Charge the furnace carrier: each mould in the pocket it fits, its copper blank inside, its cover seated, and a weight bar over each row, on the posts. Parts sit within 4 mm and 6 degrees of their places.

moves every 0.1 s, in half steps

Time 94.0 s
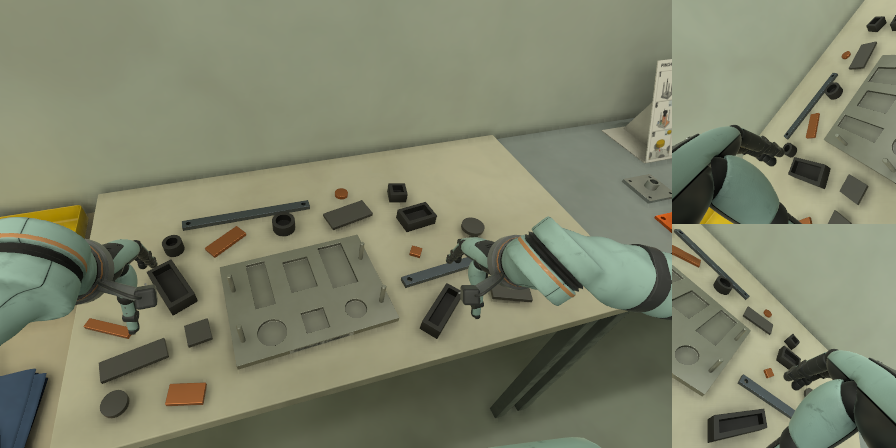C546 R551627338500600500487500599081t513490603i518589604m503589605e626596298 L438614324500600500513500401081t513510603i518411604m503410605e388598256

R501498498 L501498498
R500506500 L502504499
R500522500e499512502 L501520502e499506496
R500536500e502526506 L501536502e499518496
R500538500e501538510 L500538500e498532501
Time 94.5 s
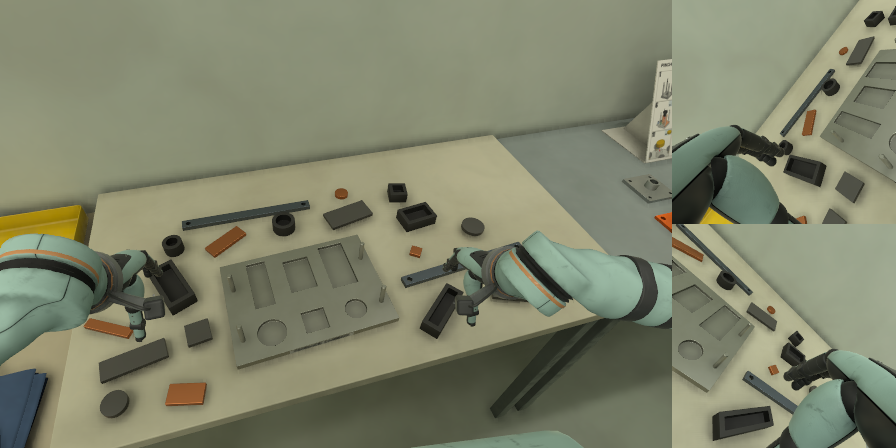C546 R551633338500600500487500599081t513490603i518589604m503589605e626599299 L438621325500600500513500401081t513510603i518411604m503410605e388601255

R502524499e502530506 L499524498500500500500e498528501
R503506495 L500508492
R502494491 L501494489
hold
hold
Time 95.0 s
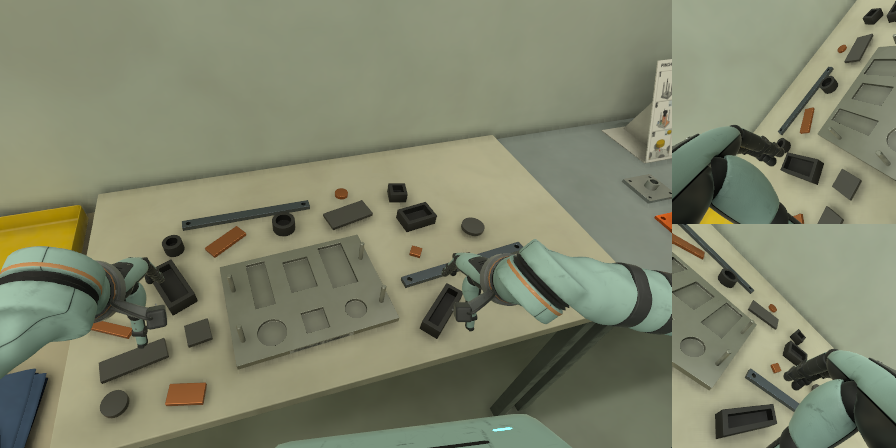C546 R551635338500600500487500599081t513490603i518589604m503589605e627602299 L438623323500600500513500401081t513510603i518411604m503410605e388604254

R500500500 L501500502500500500500
hold
hold
R496500495497500505500
R489504489491500511500
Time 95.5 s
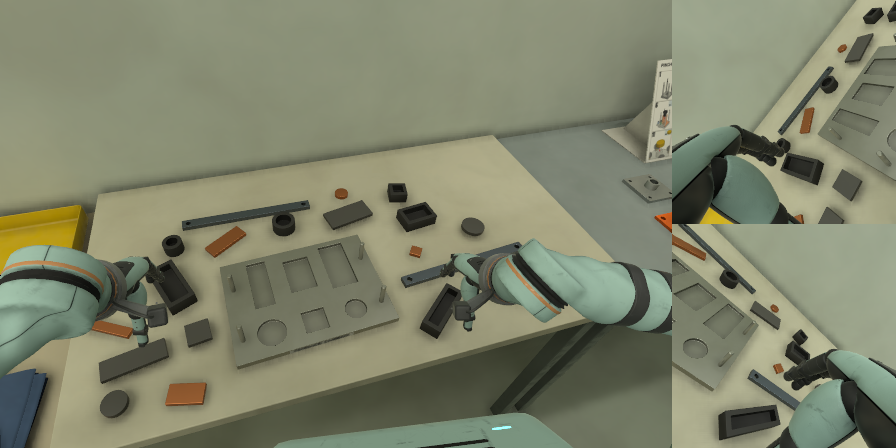C546 R550636338497600498487502599081t513490603i518589604m503589605e627603299 L438623324500600500513500401081t513510603i518411604m503410605e388604255

R482508486486502516500e502504501 L501496496
R475510484482504524500e499506502
R467510480473504530500e501508502
R460506476467506538500e504512501
R453500472460512544500e507516502
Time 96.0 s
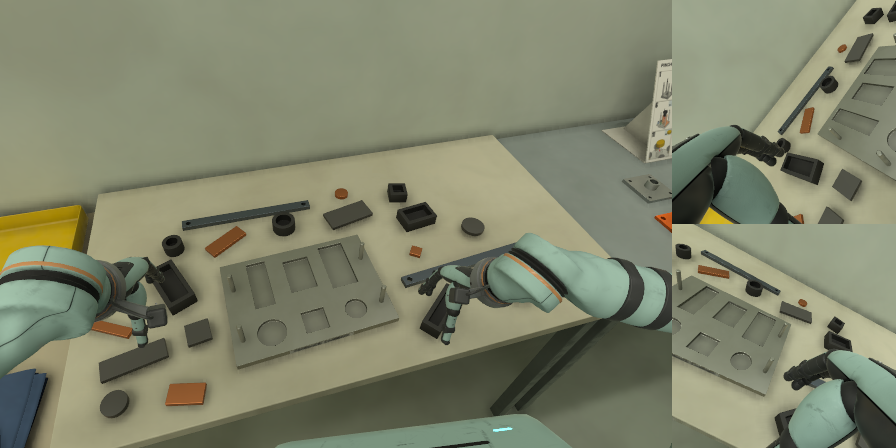C546 R540638332470592475488523597081t513490603i518589604m503590605e627605299 L438623324500600500513500401081t513510603i518411604m503410605e388604254

R448492469452516553500e504516501
R442478472446522559500e506516500
R442462479437528565500e508522500
R443444491429536572500e506524500
R451430510421542574500e509524502
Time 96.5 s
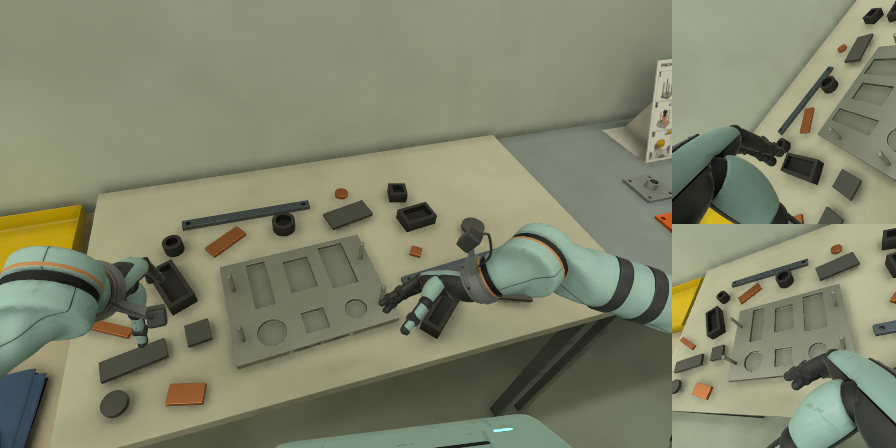C546 R522627327419533452484567573081t513490603i518589604m503590605e629609300 L438623324500600500513500401081t513510603i518411604m503410605e388604254

R464416535413548576500e510522499
R484410563406556578500e508522498
R507414592398560580500e510528497
R533428617392564580500e508526498
R561454637388568581500e506526498
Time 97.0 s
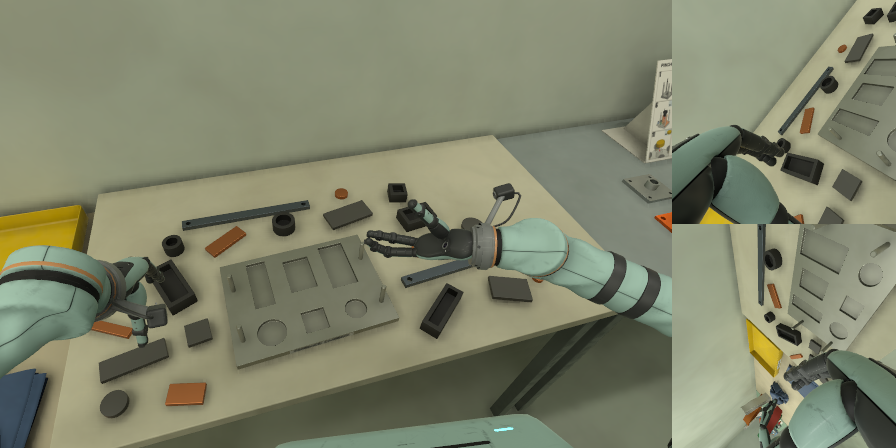C546 R523603353418446518447584511081t513490603i518589604m503590605e631615299 L438623324500600500513500401081t513510603i518411604m503410605e388603254

R585482647386570582500
R603512646382570583500
R611538631381570585500
R612558610384568589500
R604570581387566592500
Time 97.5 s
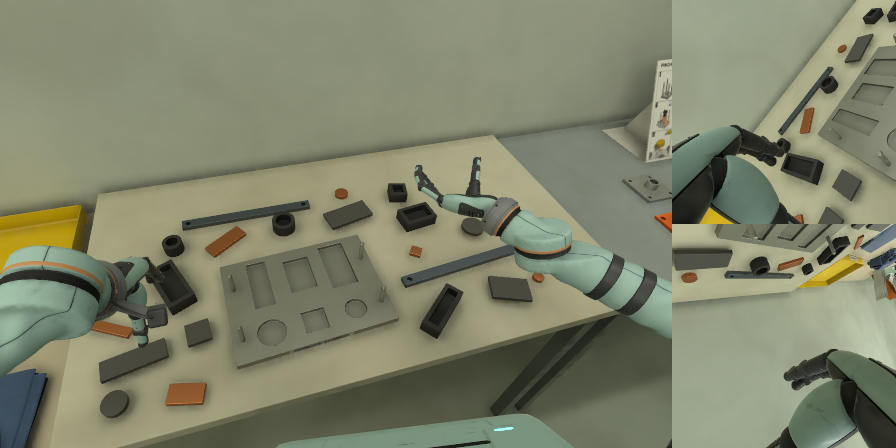C546 R554613391498485599401516500081t513490603i518589604m503590605e632619298 L438623324500600500513500401081t513510603i518411604m503410605e388604254

R589576552393566592500
R572576526400566588500e487492514
R553572504409564584500e485486514
R537560485421564574500
R526550474429560566500
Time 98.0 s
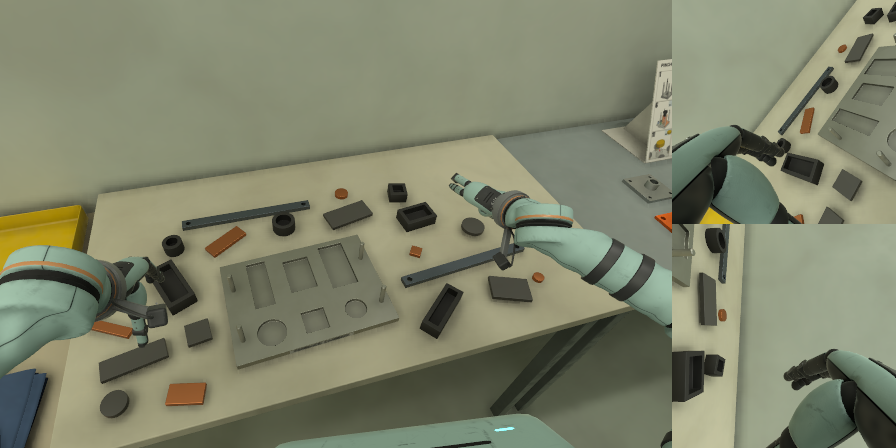C546 R571636394525576561431470566081t513490603i518589604m503590605e630617301 L438623324500600500513500401081t513510603i518411604m503410605e388603254

R518542468437556555500
R511534466444550545500
R505526465452544536500
R503516466461538530500
R502510470469532521500
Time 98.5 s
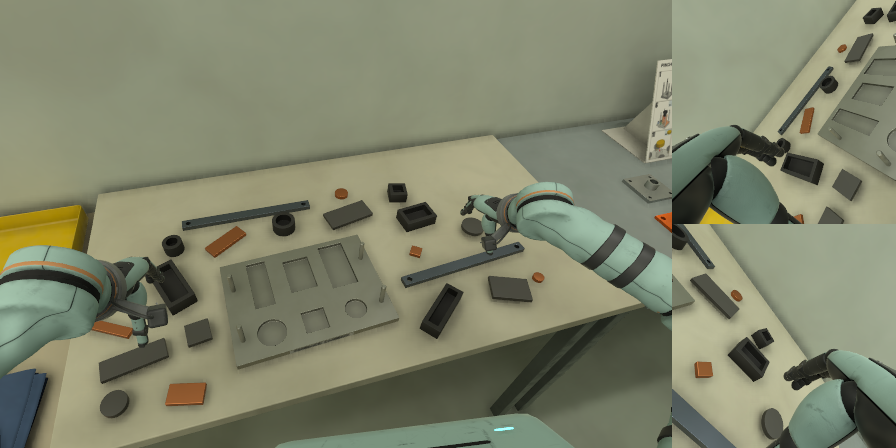C546 R573646383506599512475490596081t513490603i518589604m503590605e628615303 L438623324500600500513500401081t513510603i518411604m503410605e387603254

R500506477477524515500
R500504484482518511500
R501500489489510505500
hold
R499498498500500500500
hold
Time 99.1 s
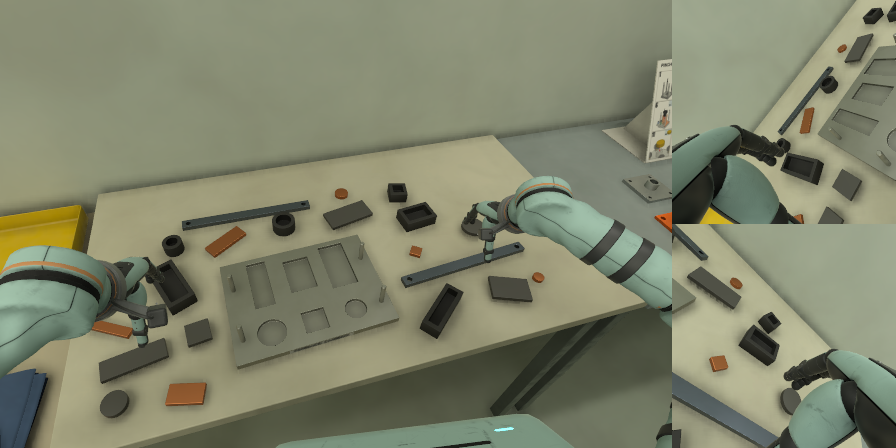C546 R573647380500600500487500599081t513490603i518589604m503590605e627614303 L438623324500600500513500401081t513510603i518411604m503410605e388603254

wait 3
R501494496
hold
R501494496
hold
hold
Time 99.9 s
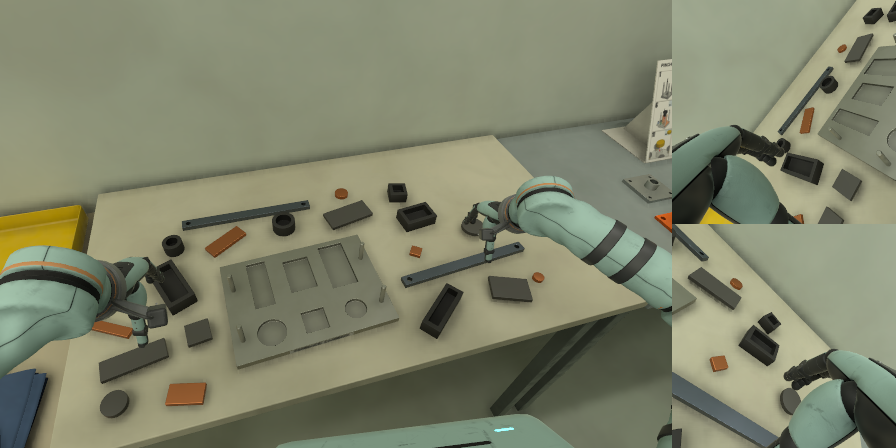C546 R573647380500600500487500599081t513490603i518589604m503590605e627614303 L438623324500600500513500401081t513510603i518411604m503410605e388603254

R499498498
L511498509t500495501i500505501m500505500
L530498533500504500500i500510501m500510500
L548496561500506500500t500494501i500506501m500505500
L567496583502508499500t500494500i500504500m500505500
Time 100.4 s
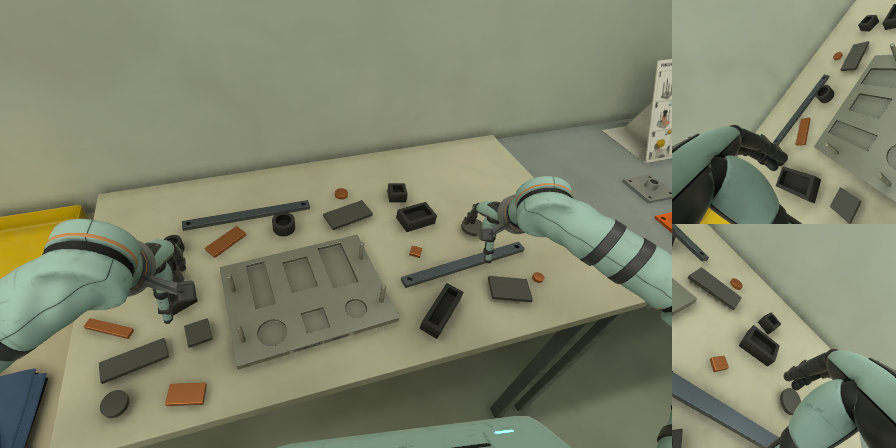C546 R572647380500600500487500599081t513490603i518589604m503590605e627614303 L446623334500600499510499401074t513504604i518419606m503418605e391604265

L579498596502510499500t500495501m500501500
L582498600502510501500t500499500i500501500
L581496598502510501500t500497500i500501500m500501500
L581496598504510499500t500492501i500504501m500503500
L579498598504510499500t499500500i500501500m500501500
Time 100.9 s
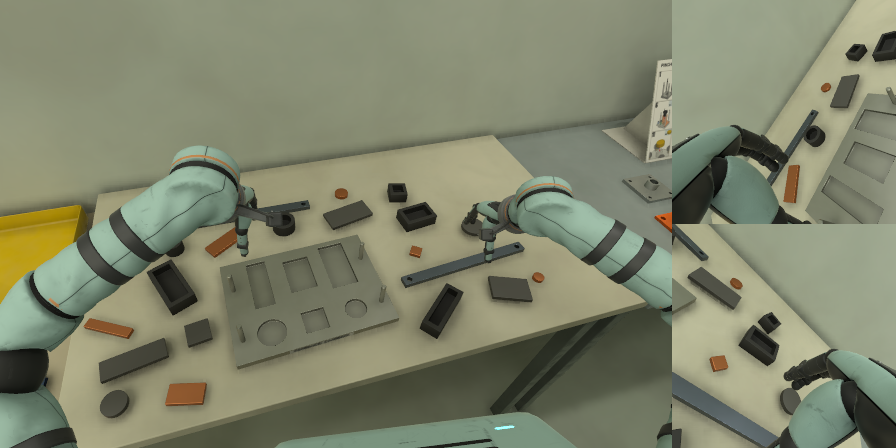C546 R573647380500600500487500599081t513490603i518589604m503590605e627614303 L468623362500600498501498400063t513497605i518422606m503420605e412607294

L579498598504510499500t500502500i500499500m500501500
L580500600504510499500t500504499
L579506598504510501500
L573524592506510500500
L561558578506510498500
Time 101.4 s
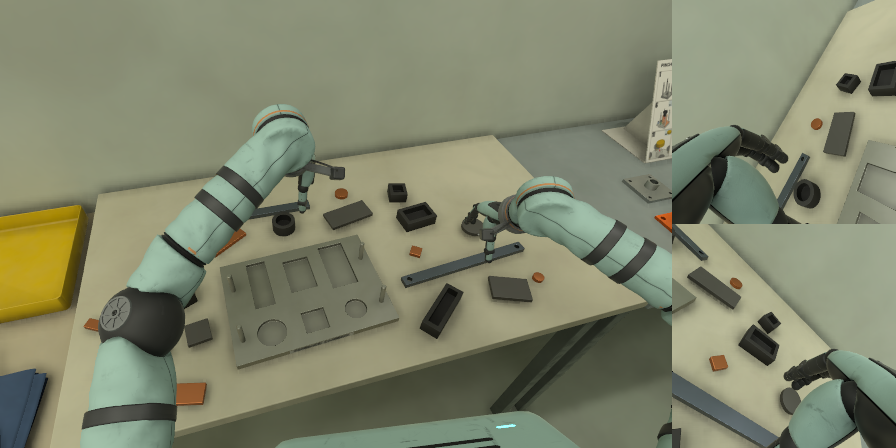C546 R573647380500600500487500599081t513490603i518589604m503590605e627614303 L490627389500600498491498400068t513501604i518420606m503421605e445609309

L546588560506510498500
L530610541506510500500
L518620526504510501500
L511624516504510499500
L506614507504510499500
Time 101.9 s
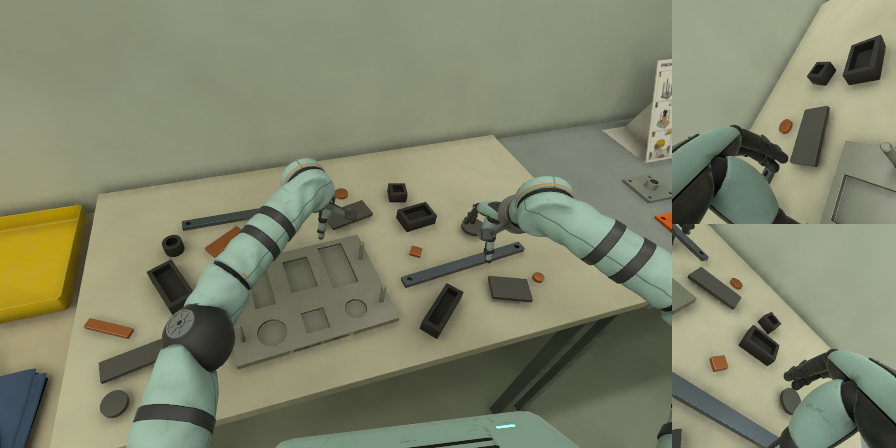C546 R573647380500600500487500599081t513490603i518589604m503590605e627614303 L497659399500600500481500402068t513501604i518420606m503421605e457624312

L500588500502506499500
L499556496502504499500
L496524495
L496504495
hold
hold
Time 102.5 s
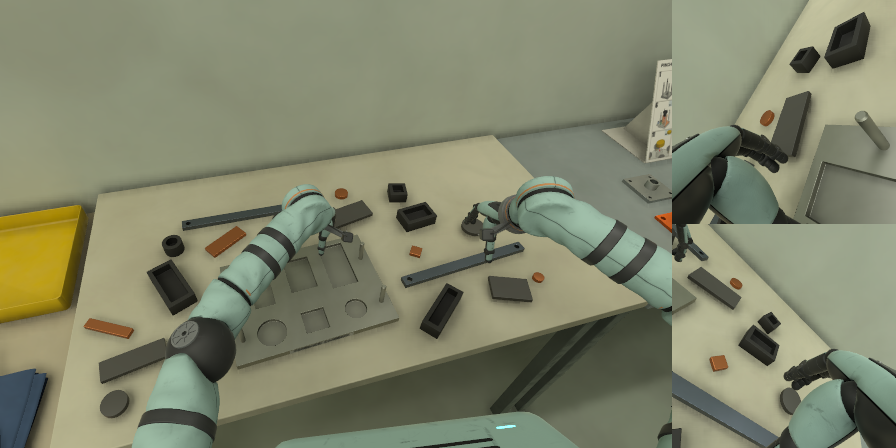C546 R573647380500600500487500599081t513490603i518589604m503590605e627614303 L497670399500600500479500402068t513501604i518420606m503421605e456632311

hold
hold
L496494493
L495492491
hold
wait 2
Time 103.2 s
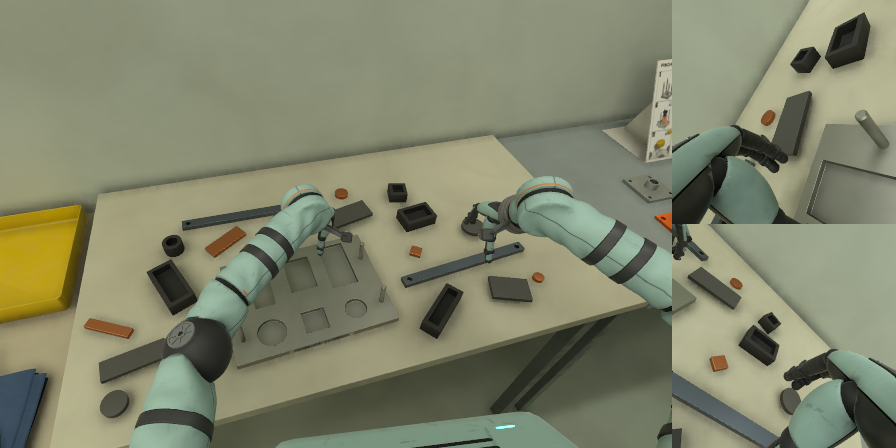C546 R573647380500600500487500599081t513490603i518589604m503590605e627614303 L497670399500600501479500402068t513501604i518420606m503421605e455632311

B503495505
B509485516
B516474530
L507502502498500501500 B523464541
B528457549
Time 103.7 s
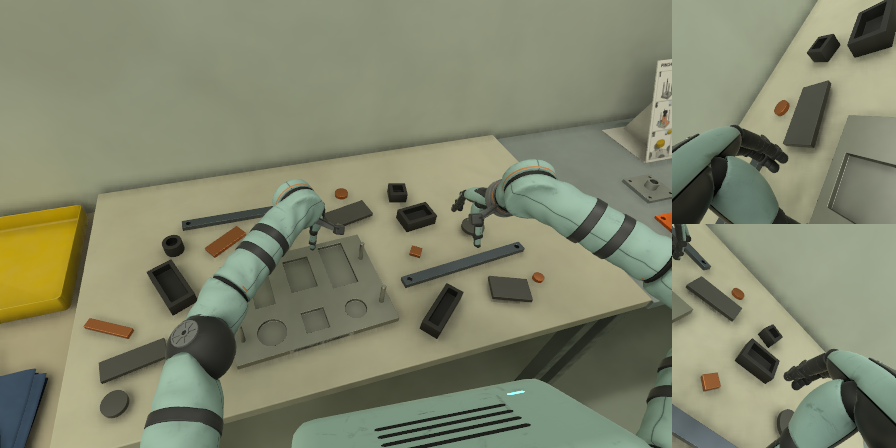C546 R568646391500600500478500598081t513490603i518589604m503590605e629614320 L491669404500600500487500401068t513501604i518420606m503421605e458632314

B532453554
B533451556
B531452554
B528457550
B524464541
